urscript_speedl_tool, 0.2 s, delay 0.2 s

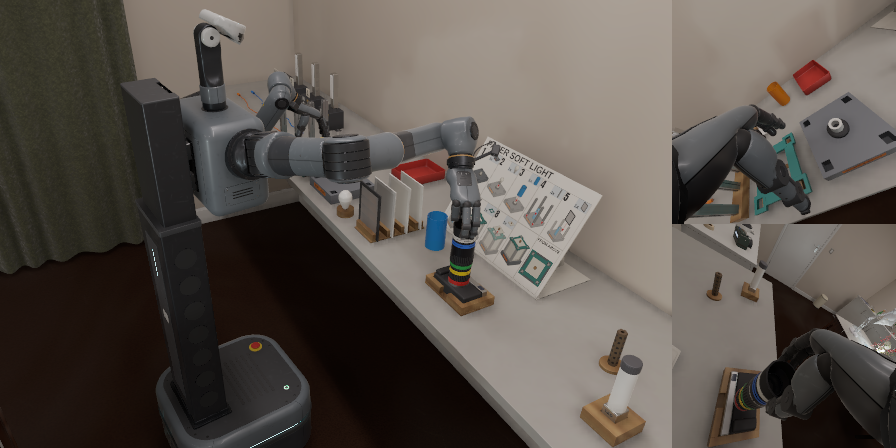R 307 696 1167, 0 100 1, -3 1 -100, 56, tips 16 9 124, 27 81 125, 6 82 125, -14 43 57. L -84 733 1813, 0 100 0, -84 0 -54, 96, tips 17 13 122, 29 -106 123, 6 -107 125, -18 -107 121. Base. Camera 902, 0 51 86, 100 0 0

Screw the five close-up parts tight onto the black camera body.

speedl(in_tool([0.001, 0.005, 0.002, -0.01, 0.01, -2.08]), a=5) # right
rq_move(87) # right
set_thumb([0.000, 0.000, 0.000]) # right
set_index([0.000, 0.000, 0.000]) # right
set_middle([0.000, 0.000, 0.000]) # right
set_ring([0.000, -0.006, 0.024]) # right
speedl(in_tool([0.000, 0.000, 0.000, 0.00, 0.00, 0.00]), a=5) # left
rq_move(0) # left
set_thumb([0.000, 0.000, 0.000]) # left
set_index([0.000, 0.000, 0.000]) # left
set_middle([0.000, 0.000, 0.000]) # left
set_ring([0.000, 0.000, 0.000]) # left
set_base([0.000, 0.000, 0.00])
